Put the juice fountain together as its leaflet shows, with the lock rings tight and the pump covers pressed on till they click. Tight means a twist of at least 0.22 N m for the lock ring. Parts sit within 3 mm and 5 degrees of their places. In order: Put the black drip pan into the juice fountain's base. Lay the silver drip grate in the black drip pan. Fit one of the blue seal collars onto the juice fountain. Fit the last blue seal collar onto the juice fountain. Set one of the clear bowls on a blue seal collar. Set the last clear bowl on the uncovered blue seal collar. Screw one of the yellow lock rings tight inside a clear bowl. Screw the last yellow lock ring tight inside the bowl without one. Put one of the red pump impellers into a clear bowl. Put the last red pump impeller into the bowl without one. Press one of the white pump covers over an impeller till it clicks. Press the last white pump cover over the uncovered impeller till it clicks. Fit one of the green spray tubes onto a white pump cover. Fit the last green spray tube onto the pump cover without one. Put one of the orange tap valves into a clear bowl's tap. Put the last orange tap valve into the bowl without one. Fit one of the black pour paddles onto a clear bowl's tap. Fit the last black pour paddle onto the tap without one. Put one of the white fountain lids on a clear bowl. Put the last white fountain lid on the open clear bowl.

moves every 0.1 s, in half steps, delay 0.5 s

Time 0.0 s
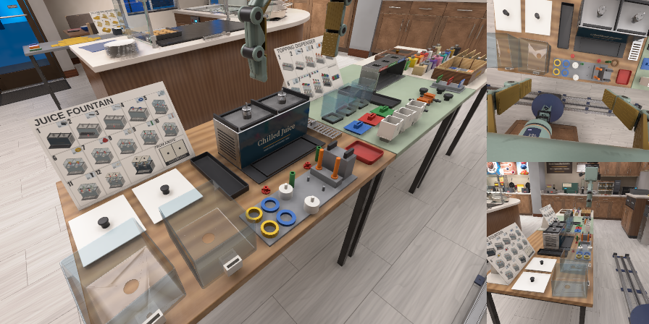C538 R523537367500600500579500562176e556388274

hold
B500497502
B500489508
B500479517
B500468525
B499459532
B498451538
B496445544
B493440547
B492437549
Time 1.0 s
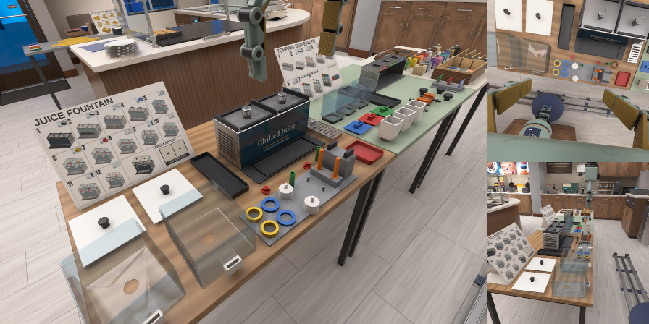C538 R522537369500600500576500565176e557388276

B490437549
B486440548
B485443546
B485448543
B485456537
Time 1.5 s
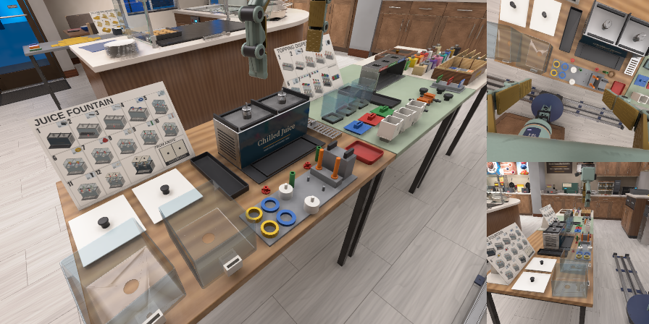C538 R520537375501600500565499576176e569388288

B487463531
B489472524
B492482516
B496492508
hold
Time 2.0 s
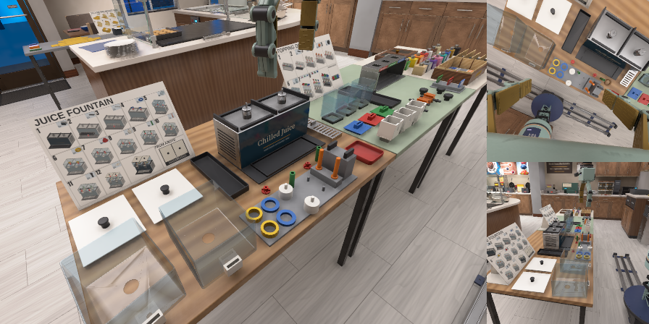C538 R521537377501600500551500586176e584388300

hold
hold
hold
hold
hold
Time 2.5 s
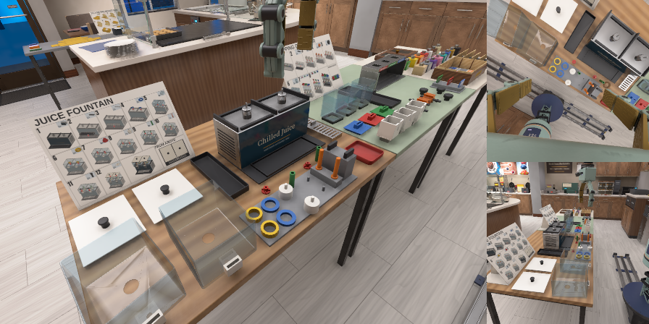C538 R522537376500600500545500589176e591388305

R490508506500502500460
R477520513500504500460
R456538523500508500460
R443550529500512500460
R431560537500514500460
R427562538501514501460
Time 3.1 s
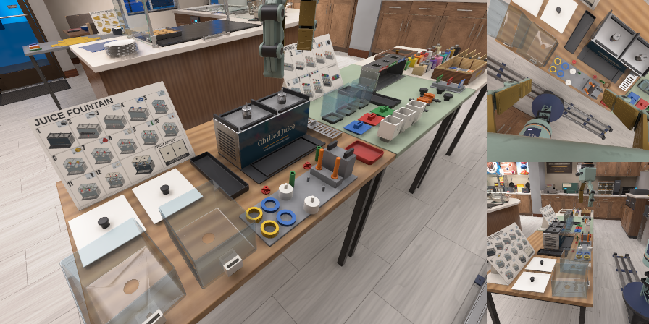C538 R521537376500600500545500589176e591388305

R427562538503516503460
R427562538503516503460
R426564540503514503460
R426564540504514504460
R428562537504516504460
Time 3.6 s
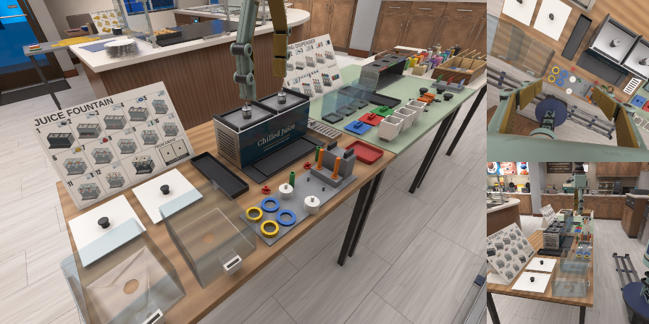C538 R509548383501600499553500585133e578397315

R428562537504516504460
R426566540504514504472
R427564538504514504500
R431560537504514504500
R437554535503512506500
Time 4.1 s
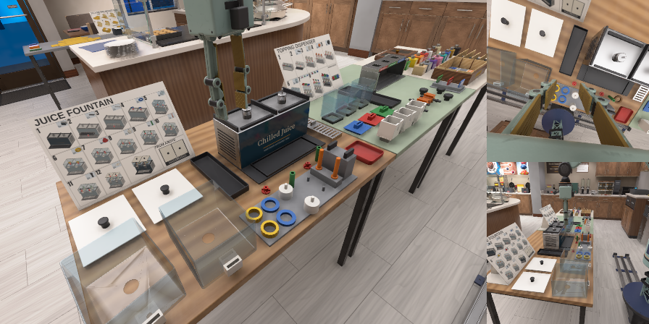C538 R487567394502600499566500575055e559414329

R452540527503510506500
R469524517504506504500
R485508508
hold
R500500500
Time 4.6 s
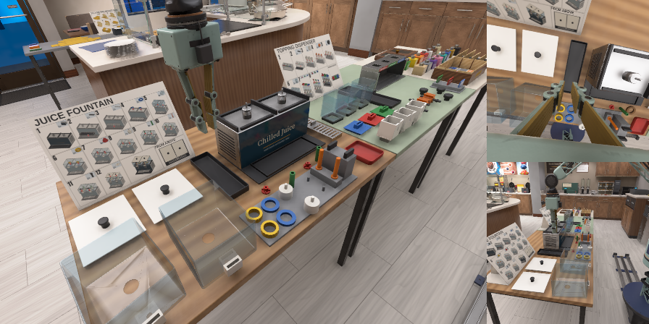C538 R468584405502600499576499565020e543434339

hold
hold
hold
R501502501
R501514501e501514501
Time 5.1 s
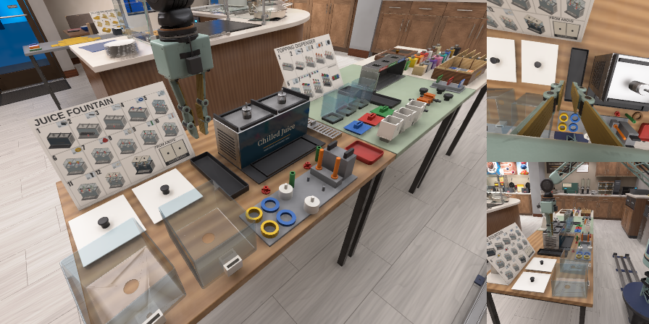C538 R462588408501600500578500562020e538443342

R500528500e500528500
R499542499e499540501
R500548500e497544503
R500548500e499544501
R500544500e499542501
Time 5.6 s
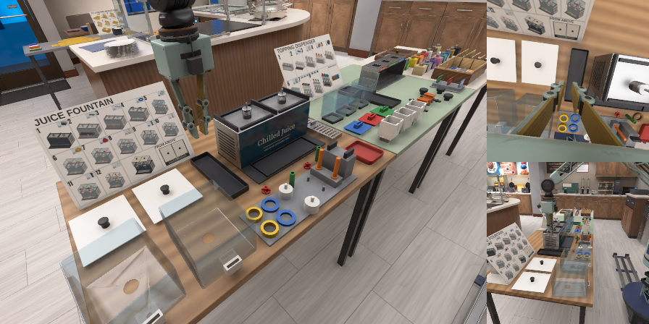C538 R462589408500600500578500562020e538442342

R500536500e500538500
R500536500e500538500
R500542500e500540500
R500542500e500540500
R500538500e500538500
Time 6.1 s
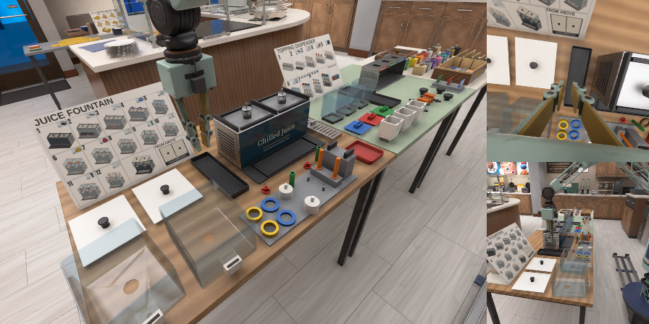C538 R462601408500600500578500562020e538452342

R500534500e501538499
R500540500e500540500
R500540500e500540500
R500530500e503534497
R500514500e503522497
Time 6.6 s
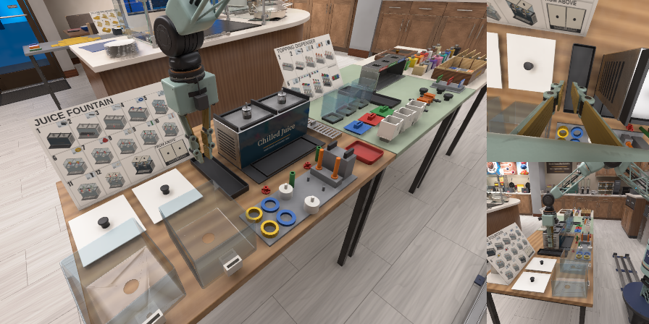C538 R462611408500600500578500562020e538463343

hold
hold
hold
hold
hold
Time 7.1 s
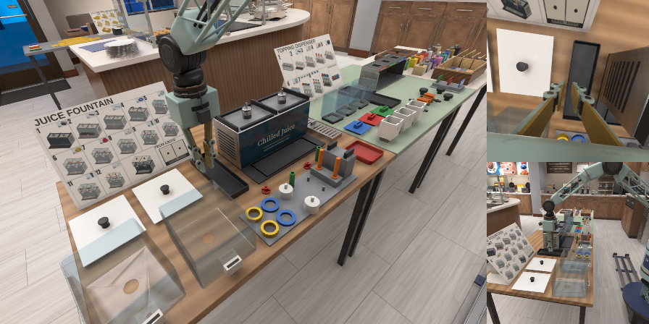C538 R462621408500600500578500562020e538474342

R500508500
R500516500500502500500
R501530499
R503540500
R501542501
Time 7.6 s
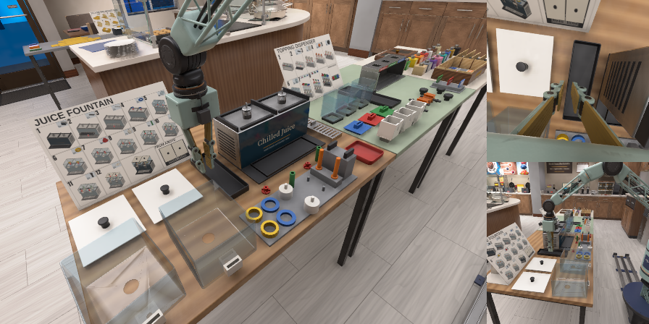C538 R462621408500600500578500562020e538475342

R500536500500502500500
R500524500
R500516500
hold
hold
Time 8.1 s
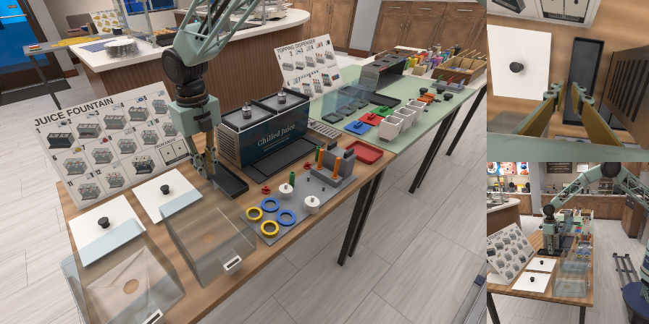C538 R462629408500600500579500562020e537478343

hold
R500500500500500500480
hold
hold
hold
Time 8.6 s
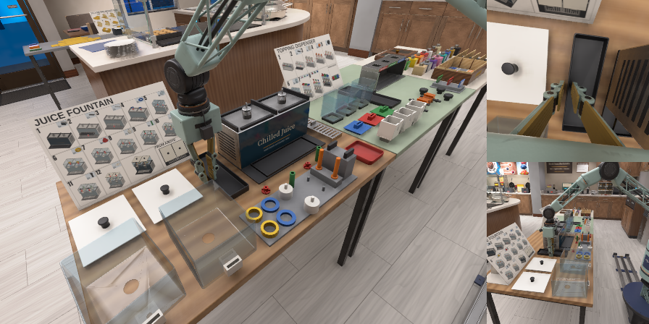C538 R462634408500600500579500561020e535481345

hold
hold
hold
hold
R500486500
R500468500
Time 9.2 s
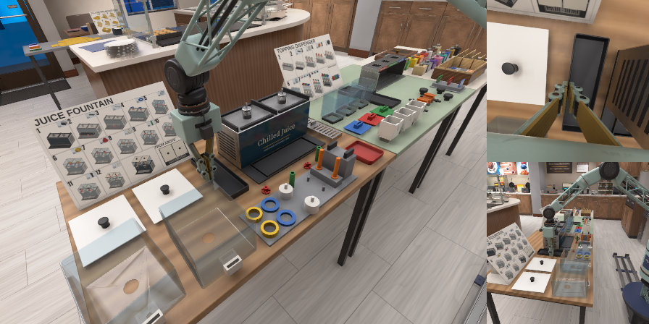C538 R462633408500600500579500561003e535481345

R500442500
R500424500
R500410500
R501406499
R503406500499498499500
R504406502
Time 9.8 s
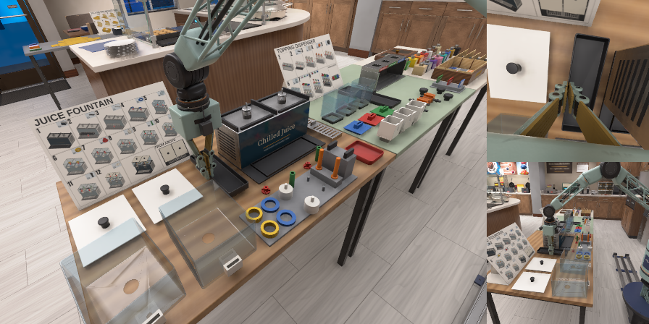C538 R462629408500600500579500561002e536479344

R514408504499492499500
R527412506499484499500
R541428509499476499500
R550448511499470499500
R559474512499466499500
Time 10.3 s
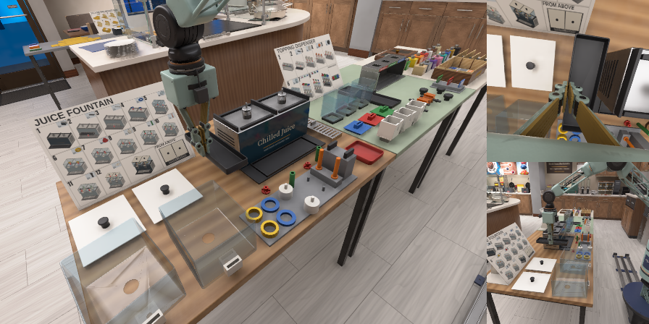C538 R462604408500600500579500562002e542468339

R563488513499464499500
R563498513500464497500
R566498514500464497500
R566498514500464497500
R564500515500464497500
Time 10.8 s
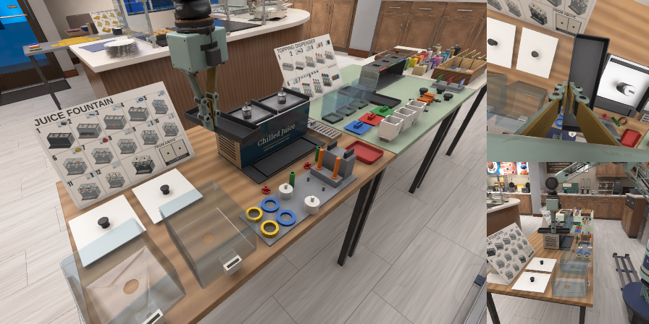C538 R473585410499600500564500577002e552456335

R564498512500464497500
R563500513500464497500
R564498515500464497500
R564498512500464497500
R564498512500464497500
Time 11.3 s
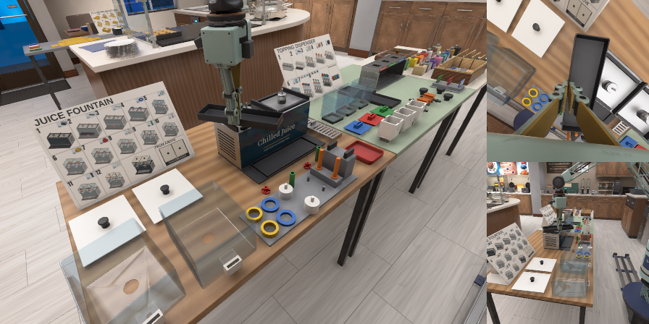C538 R491584414499600500533500594002e563449336

R563500513500462497500
R566498514500462497500
R566500514501464499500
R566502514501464499500
R563504513500464497500
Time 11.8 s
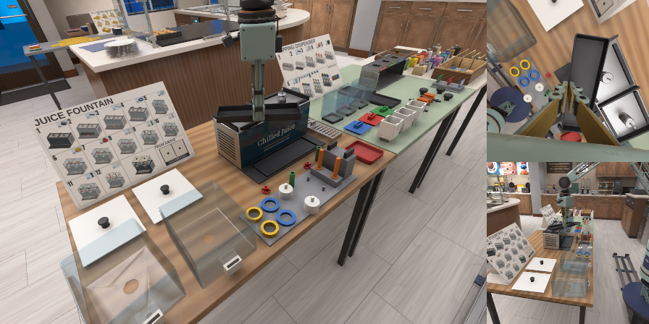C538 R508584417499600500498500600002e573444337

R562514512500466497500
R557528513500468497500
R549550510500472497500
R536564508501480499500
R521570505501488499500
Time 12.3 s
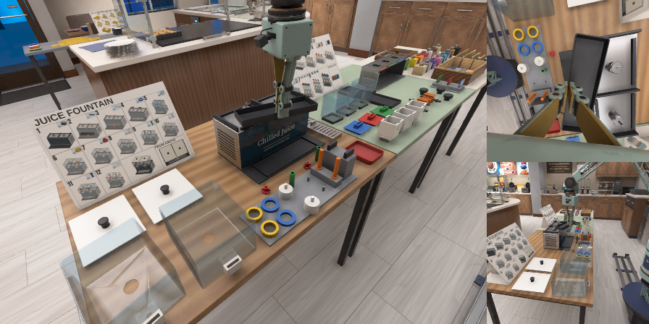C538 R526585421499600500462500592002e583439337

R507566502
R500566500
R499564501
R497562505
R492560509
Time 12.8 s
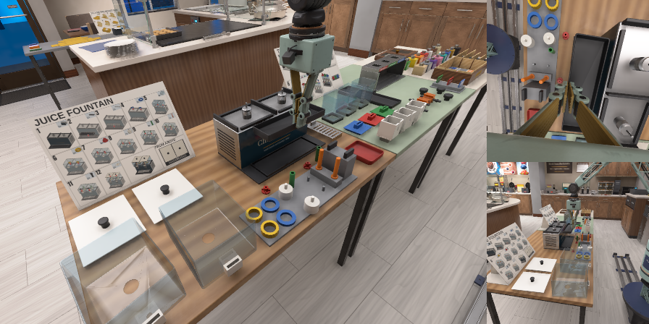C538 R539597424500600500439500580002e588441342

R491556511
R491550511
R494538508
R496522504
R499510501
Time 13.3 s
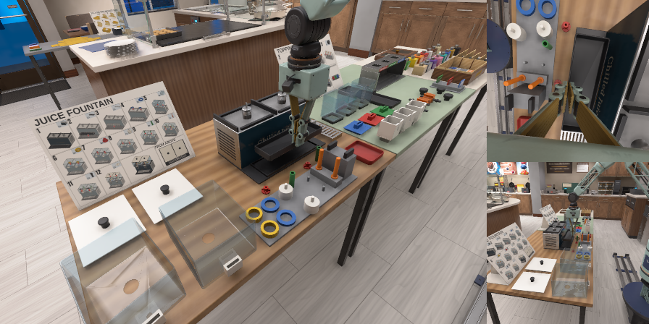C538 R539615425501600499439501579002e583449351

hold
hold
hold
R500504500
R499508501500498500500
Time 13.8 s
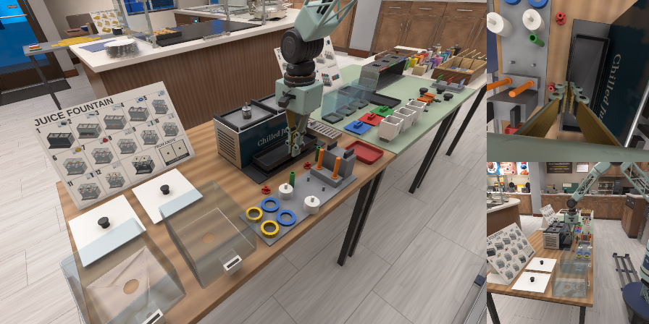C538 R537626427501600500439501579002e579456357

R500510503
R500508500
R500508500
R500508500503500500500
R500510500
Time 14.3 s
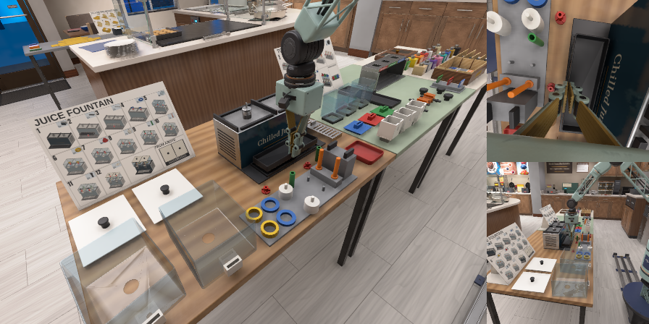C538 R537627427500600500438500579002e579456357

R500510500
R500510500
R500508500
R500500500
hold
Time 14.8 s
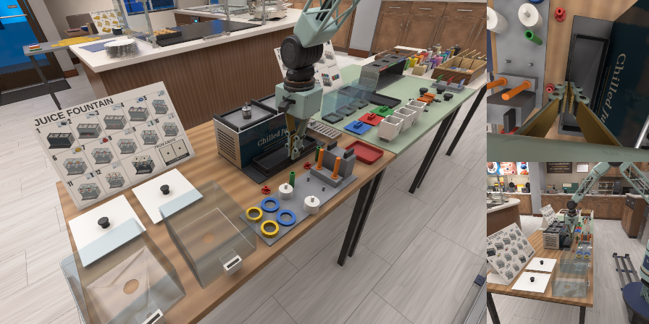C538 R537629427501600501438500578002e578458358

hold
hold
hold
hold
R500500500500500500510
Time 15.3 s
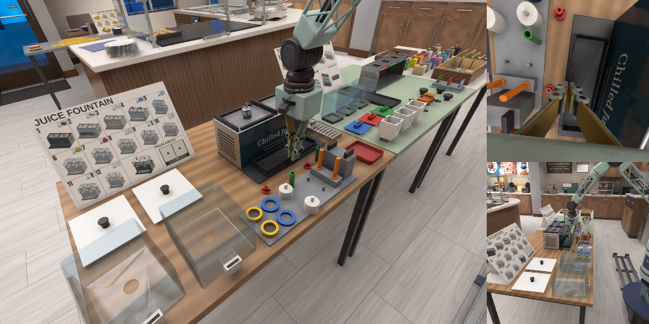C538 R537630427501600501438500578002e578458359

R500500500500500500508
hold
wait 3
R501492499
R501480499
R501458504
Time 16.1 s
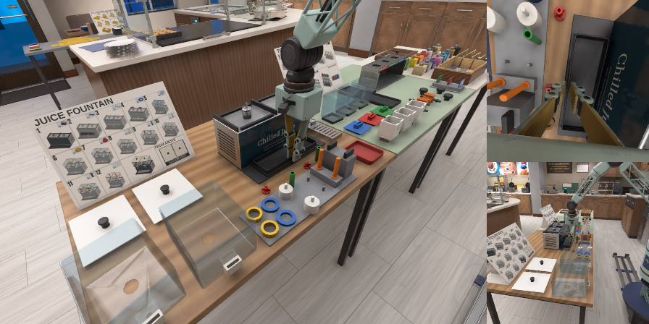C538 R537630428500600501438500578014e578458359

R505442512500500500508
R514428525
R522424542
R528422555
R533422564
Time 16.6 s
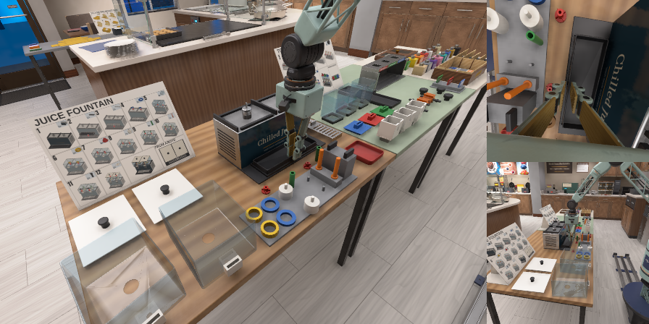C538 R537627427500600501438499578014e578457358

R536420567
R537422569
R537430572
R540442577
R545460586
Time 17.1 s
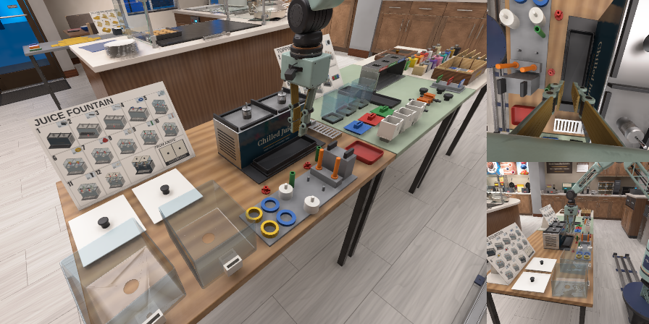C538 R543607438500600501438499578022e586450354

R547480592
R547506589
R542530580
R536560567
R528584555
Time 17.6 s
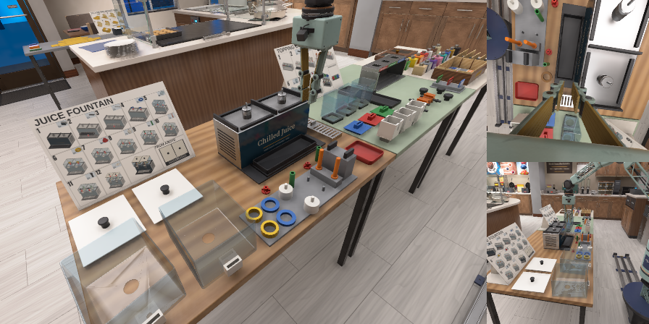C538 R553587457500600500438500578022e594450358

R523594547503500500500
R519594537
R513584526
R506572516
R503552506
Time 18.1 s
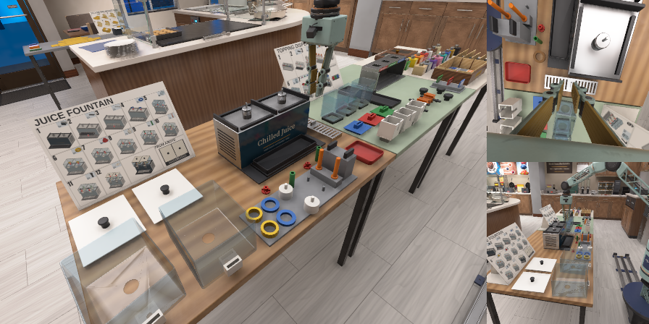C538 R564592477500600499438501578022e599464374

R501532501
R501514499
R500504500
hold
hold
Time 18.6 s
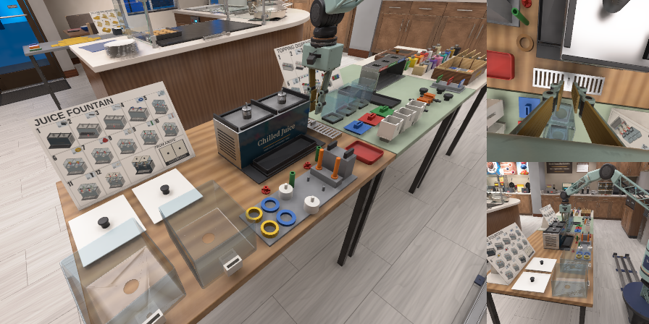C538 R568616486500600499438501578022e599479385

R500508500
R500514500
R499526501
R500534503
R500536503
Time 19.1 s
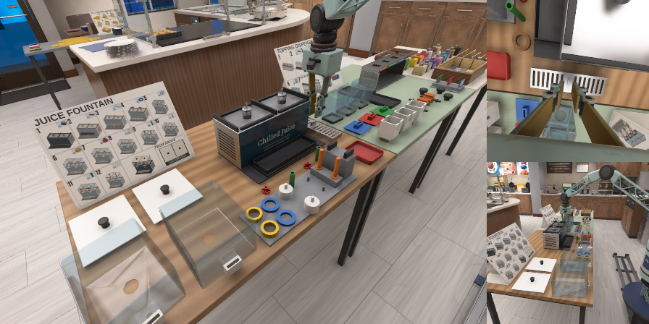C538 R568619486500600500438500578022e599480386

R500532500
R500522500
R500514500
hold
hold
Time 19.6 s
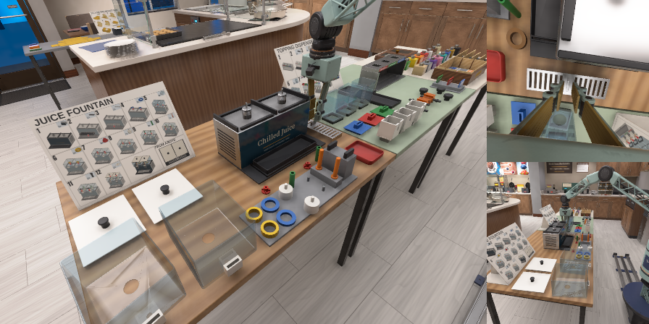C538 R568626486500600500438500578022e598483388

hold
R500500500500500500478
hold
hold
hold
hold
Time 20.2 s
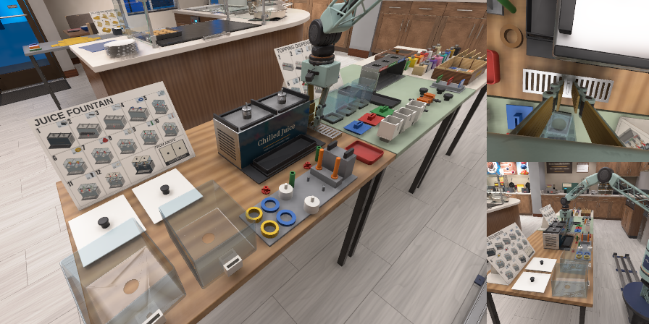C538 R568630486500600500438500578022e598485389

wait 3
R500486500
R500470500
R500442500
R500424500
R500408500
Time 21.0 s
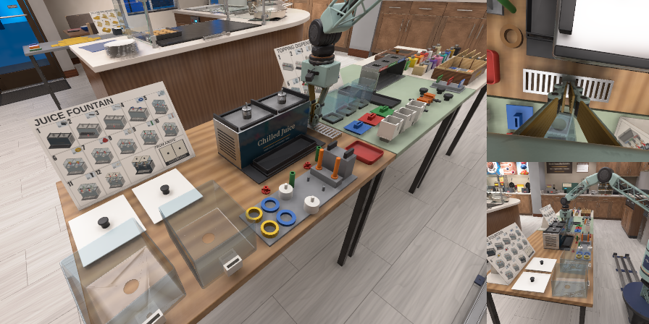C538 R568630486500600500438500578005e598485389

R500406500
R499406499499502499500
R497406494499504499500
R492408488497510500500
R486410478497518500500
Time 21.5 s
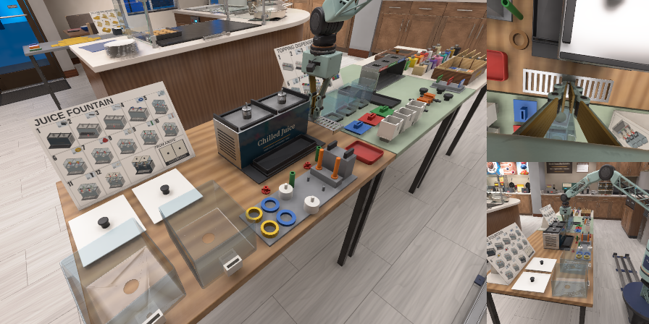C538 R568621487500600501438499578005e599479386

R476426467499528499500
R473446460499534499500
R470472457497536500500
R471490456499536501500
R471498456499536501500
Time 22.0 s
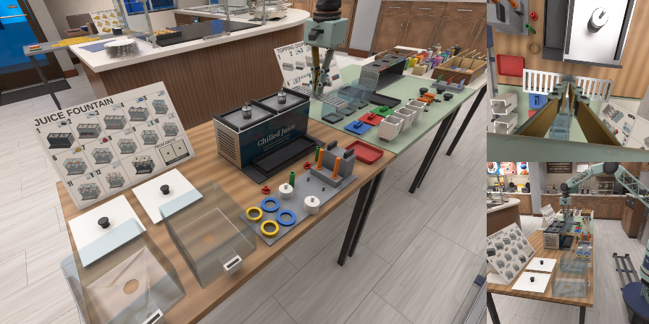C538 R568595485500600501440499580005e601469378

R471498456497536500500
R471498456497536500500
R471498456497536500500
R471498456499536501500
R471498456500536500500
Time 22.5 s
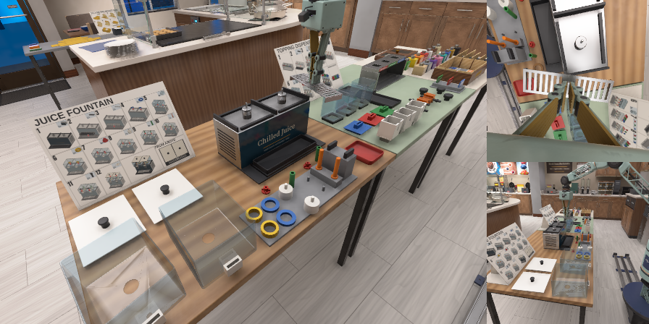C538 R560580474500600501469499595005e598458368

R473498455499536501500
R471500456497536500500
R471498456497536500500
R470498454497536500500
R471498456499536501500
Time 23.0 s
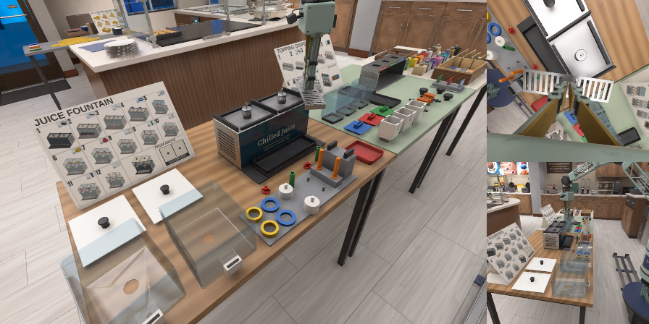C538 R552580462500600501505499600005e595452361

R471500456499538501500
R471502456499536501500
R471508456497536500500
R473522457497536500500
R473538460499532501500
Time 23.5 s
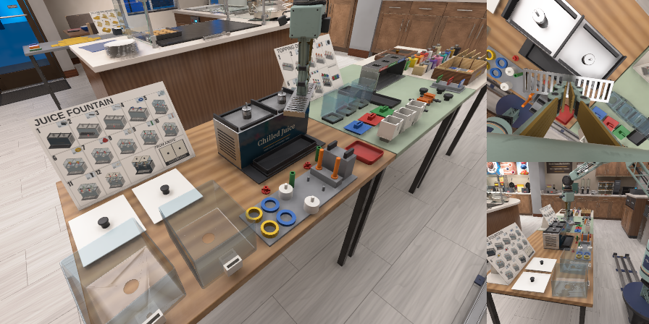C538 R544580450501600500540499592005e591447353

R481558469500524500500
R488572481500516500500
R494578490499508501500
R497576497
R498566504
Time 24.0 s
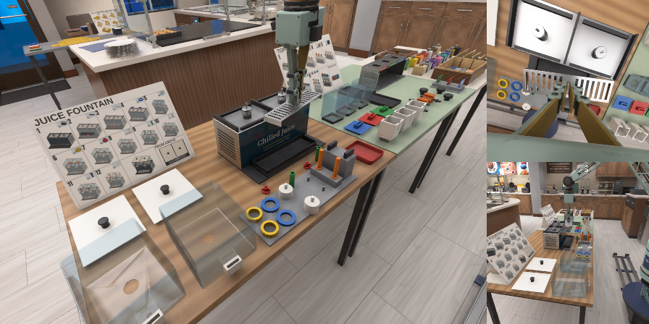C538 R536583438501600500570500572005e588444347

R497560505
R495554507
R495550507
R496534504
R497520503
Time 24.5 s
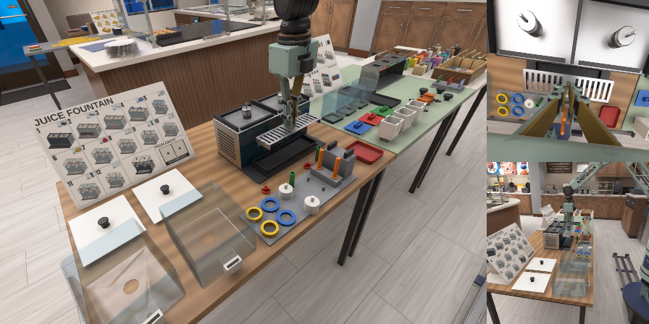C538 R533600433501600499579500561005e582449351

R499508501
hold
R500498500
hold
R500500500
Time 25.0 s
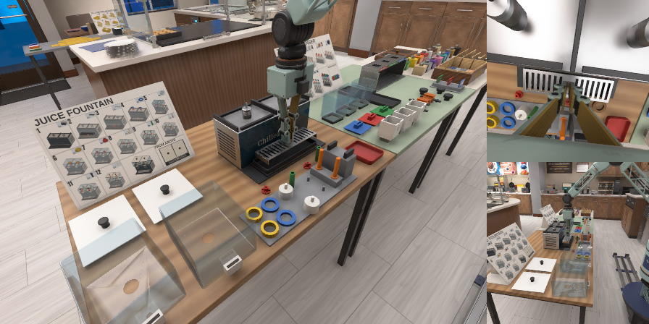C538 R532617434501600499579500562005e578457357

R499504501
R499506501
R499508501
R500508500
R500510500
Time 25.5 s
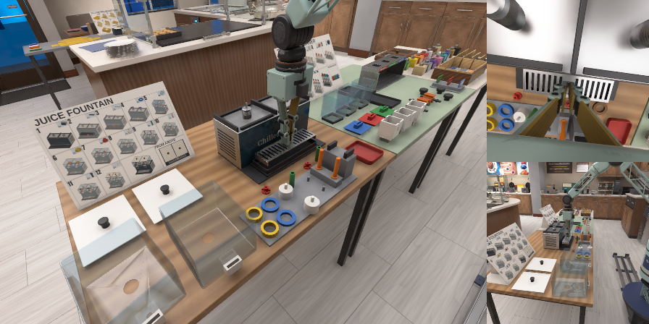C538 R532618435500600500579500562005e578457358

R500510500
R500510500
R500510500
R500508500
R500508500
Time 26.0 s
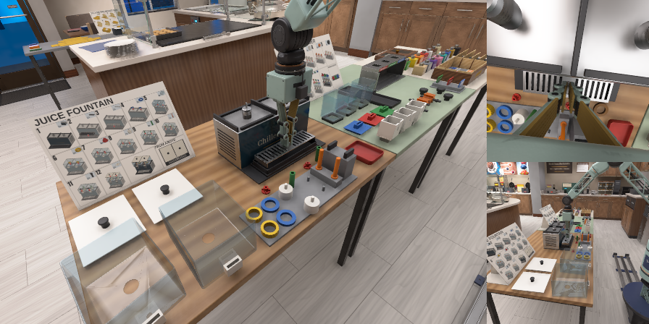C538 R531620435500600499579500562005e577459359

R500508500
R500508500
R500508500
R500508500
R500510500
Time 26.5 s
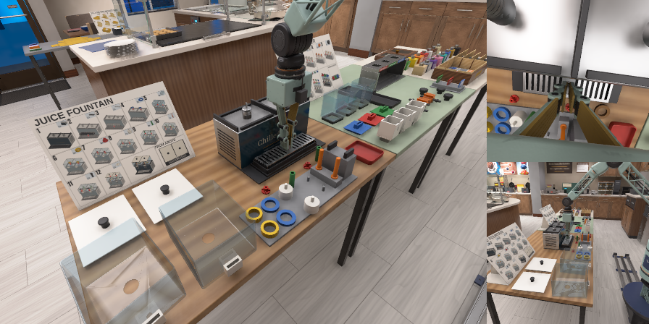C538 R531623435500600499579500562005e577460360

R500508500
R500498500
hold
hold
hold
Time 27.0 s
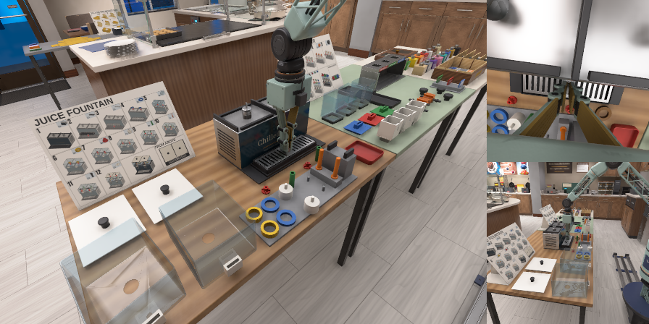C538 R531626435500600500579500562005e576461361

hold
hold
R500500500500500500512
hold
hold
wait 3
